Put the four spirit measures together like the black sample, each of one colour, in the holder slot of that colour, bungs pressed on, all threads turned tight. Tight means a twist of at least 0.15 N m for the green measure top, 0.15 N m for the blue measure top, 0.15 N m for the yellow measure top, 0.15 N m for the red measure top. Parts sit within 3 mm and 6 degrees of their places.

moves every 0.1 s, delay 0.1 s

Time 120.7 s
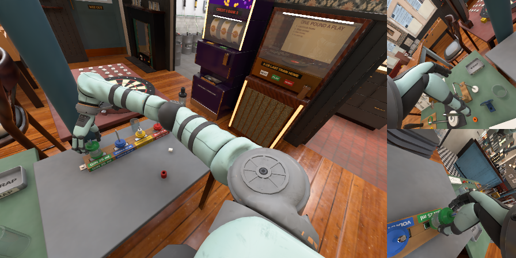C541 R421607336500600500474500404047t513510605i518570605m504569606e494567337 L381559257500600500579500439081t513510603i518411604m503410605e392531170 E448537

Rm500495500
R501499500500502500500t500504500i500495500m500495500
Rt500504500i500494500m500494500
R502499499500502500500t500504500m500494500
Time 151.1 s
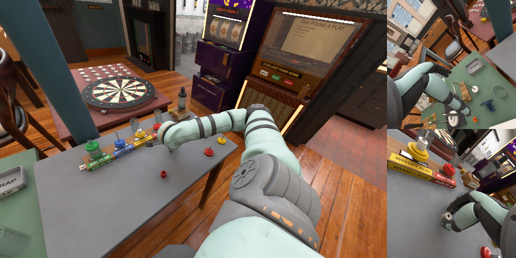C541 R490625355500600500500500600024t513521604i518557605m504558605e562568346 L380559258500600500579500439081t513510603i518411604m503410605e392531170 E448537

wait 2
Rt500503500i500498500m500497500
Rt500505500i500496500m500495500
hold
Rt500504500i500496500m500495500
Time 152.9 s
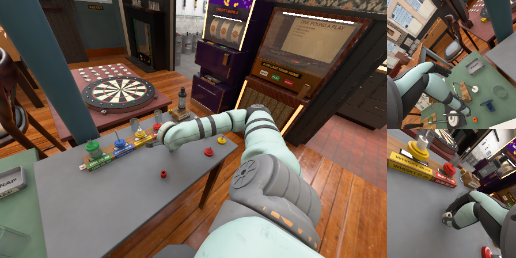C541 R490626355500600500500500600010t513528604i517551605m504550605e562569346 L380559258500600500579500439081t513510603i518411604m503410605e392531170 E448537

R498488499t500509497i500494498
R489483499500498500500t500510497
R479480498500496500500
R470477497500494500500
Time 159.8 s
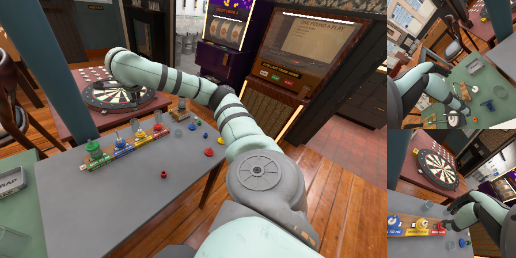C541 R457579367499600501483499599025t513521605i517558605m504558605e533557352 L380559258500600500579500439081t513510603i518411604m503410605e392531170 E448537

R540495531500510500500
R541499531500510500500
R541502531500510499500e527499496
R540505530501510499500e525501495
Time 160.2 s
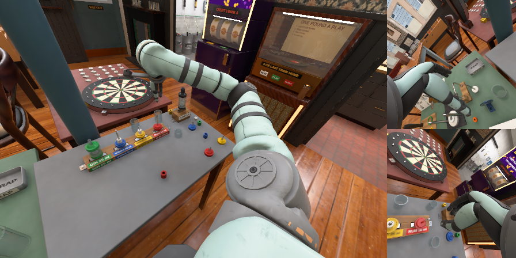C541 R475577381500600500498500600025t513521605i517558605m504558605e548553351 L380559258500600500579500439081t513510603i518411604m503410605e392531170 E448537

R540509530500510500500e524501494
R540512530500510500500e524499493
R539515528501509500500
R537518527501509500500
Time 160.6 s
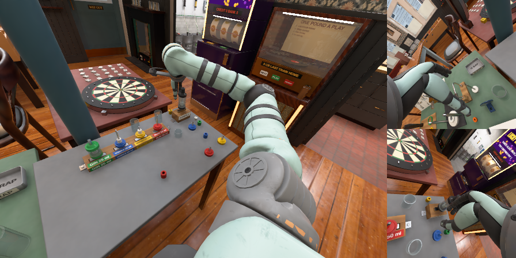C541 R493581395500600500513500599025t513521605i517558605m504558605e560552348 L380559258500600500579500439081t513510603i518411604m503410605e392531170 E448537

R536522527500509499500
R534526525500508499500
R531531523501508500500
R526536519501507500500
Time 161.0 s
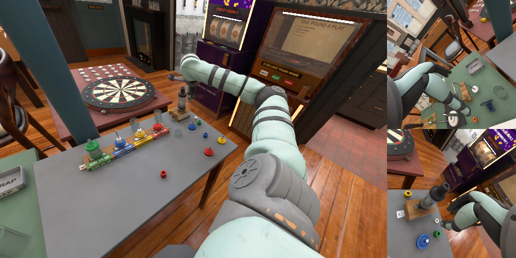C541 R509592408500600499526501596025t513521605i517558605m504558605e567552345 L380559258500600500579500439081t513510603i518411604m503410605e392531170 E448537

R521538514500505500500
R513536508500503500500
R506532503
R502524500
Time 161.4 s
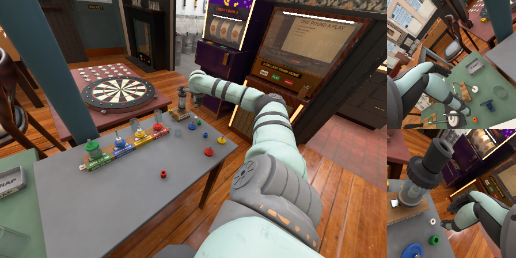C541 R518609415500600499534501594025t513521605i517558605m504558605e568559345 L380559258500600500579500439081t513510603i518411604m503410605e391531170 E448537

R501517498
R500508498
R500501498
hold
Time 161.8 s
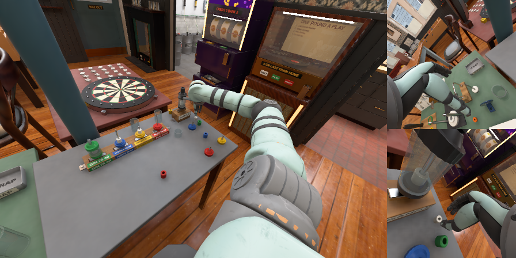C541 R518617415500600499534500594025t513521605i517558605m504558605e568563345 L380559257500600500579500439081t513510603i518411604m503410605e392531170 E448537

hold
hold
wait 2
R499497498
hold
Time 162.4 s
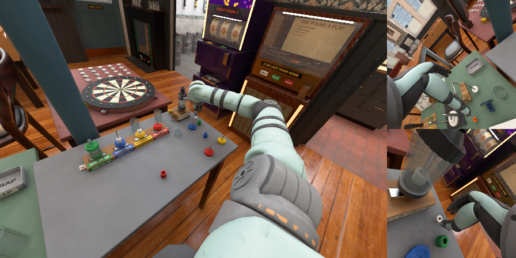C541 R518617415500600500534500594025t513521605i517558605m504558605e568563345 L380559258500600500579500439081t513510603i518411604m503410605e392531170 E448537

hold
hold
R500503499
R499508499501501500500
R499512498
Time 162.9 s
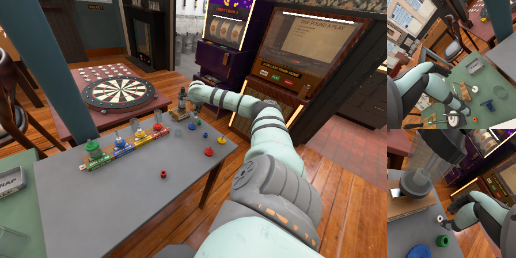C541 R518618415500600499534500594025t513521605i517558605m504558605e567564345 L380559258500600500579500439081t513510603i518411604m503410605e392531170 E448537

R500514498
R501511499
R500508499
hold
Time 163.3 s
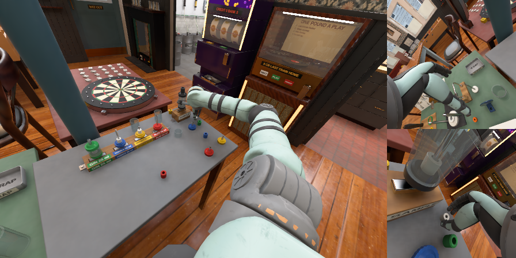C541 R518624415500600500535500594025t513521605i517558605m504558605e566567344 L380559258500600500579500439081t513510603i518411604m503410605e392531170 E448537

R500499498
hold
hold
R501498499t500504500i500498500m500497500
Rt500506500i500496500m500495500
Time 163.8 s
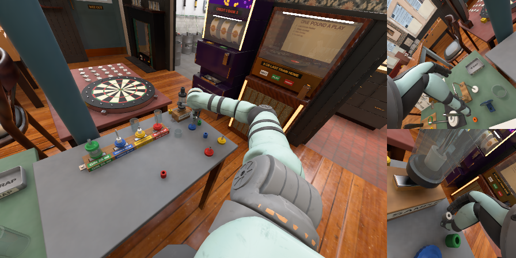C541 R518625415500600500535500594025t513521605i517558605m504558605e566568344 L380559258500600500579500439081t513510603i518411604m503410605e392531170 E448537

hold
Rt500505500i500496500m500495500
Rt500505500i500496500m500495500
Rt500505500i500496500m500495500
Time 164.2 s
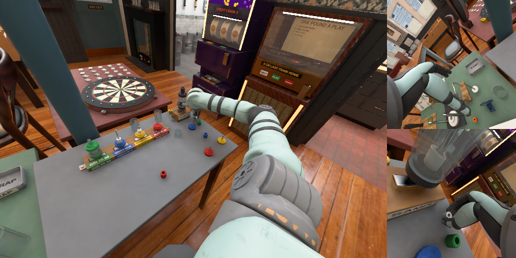C541 R518625415500600500535500594014t513527605i517554605m504552605e566568344 L380559258500600500579500439081t513510603i518411604m503410605e392531170 E448537

Rt500500499i500501500m500495500
Rt500504498i500498499m500499499
Rt500508497i500496498
Rt500510498i500495499m500499499
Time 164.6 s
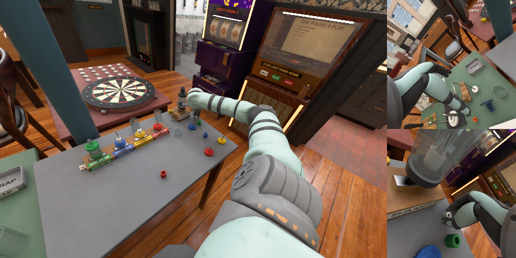C541 R518625415500600500535500594011t513528604i517553605m504550606e566568344 L380559258500600500579500439081t513510603i518411604m503410605e392531170 E448537

Rt500508498i500496499m500498499
Rm500497499
Ri500495499
R500499499t501507498
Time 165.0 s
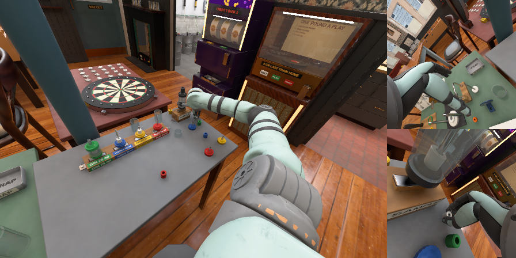C541 R518625415500600500535500594010t513529604i518553605m504551605e566568344 L380559258500600500579500439081t513510603i518411604m503410605e392531170 E448537

R500498499
R501492499t501508498
R501485499i499495498
R500476498
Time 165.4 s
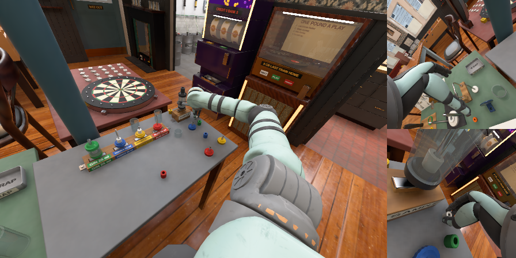C541 R518624415500600500535500594010t513530604i518553605m504551605e566567344 L380559258500600500579500439081t513510603i518411604m503410605e392531170 E448537

R500467498m500496498
R499457498
R497450496
R492448492500499500500t500509497i500494499
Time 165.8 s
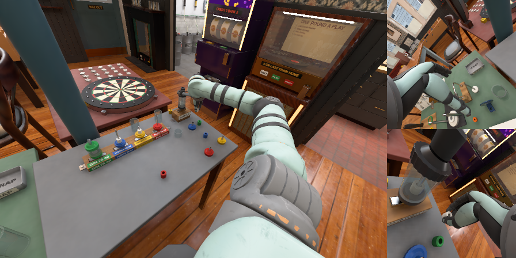C541 R517608415500600501535499594009t513529605i517552605m503550605e568560345 L380559257500600500579500439081t513510603i518411604m503410605e392531170 E448537

R485450488500498500500t500510497
R477457482499497500500i500493498
R469465477499497500500
R463476473500496500500
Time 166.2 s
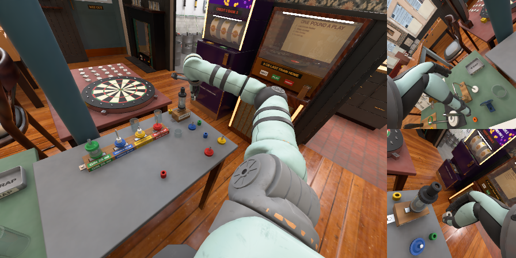C541 R509588409500600500532500595009t513530605i518552605m503550605e566552346 L380559258500600500579500439081t513510603i518411604m503410605e392531170 E448537

R459486470500495500500
R457495469499495500500
R457502469499495500500
R459508469500496500500
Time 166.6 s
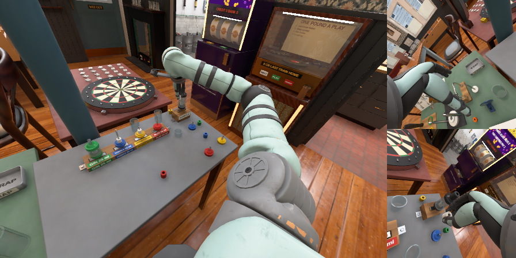C541 R491584396500600500525500597009t513529605i518552605m503550605e557554349 L380559258500600500579500439081t513510603i518411604m503410605e392531170 E448537

R461511470500496501500
R467512475500496501500
R474512480500497500500
R483510486499498500500
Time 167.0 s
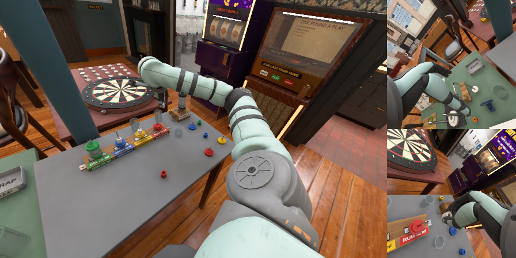C541 R475590384500600500519500598009t513529605i518552605m503550605e545558351 L381559257500600500579500439081t513510603i518411604m503410605e392531170 E448537

R490508491e490510500
R496504495500499501500e494510499
Re497506499
hold
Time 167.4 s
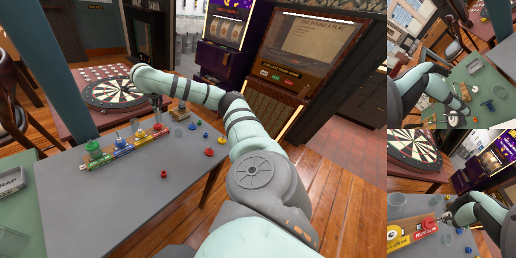C541 R470593381500600500517500599009t513529605i518552605m503550605e540562351 L380559257500600500579500439081t513510603i518411604m503410605e392531170 E448537

R501499499
hold
hold
R501499500
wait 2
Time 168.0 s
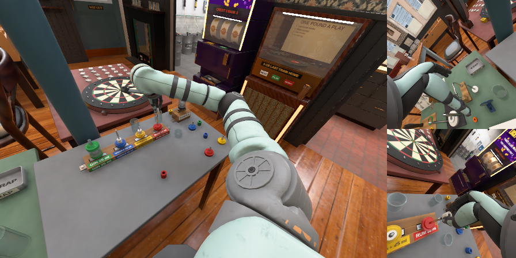C541 R470594382500600500517500599009t513529605i518552605m503550605e540563351 L380559258500600500579500439081t513510603i518411604m503410605e392531170 E448537

hold
R501500498
R500502497501500501500
R500504498501500502500
R500504498
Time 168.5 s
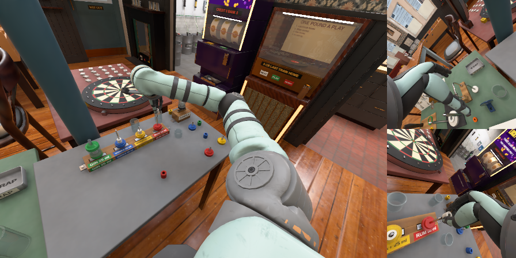C541 R470594381499600501517500599009t513529605i518552605m503550605e541563351 L380559258500600500579500439081t513510603i518411604m503410605e392531170 E448537

R500504499
R501505499
R501508498
R500511498
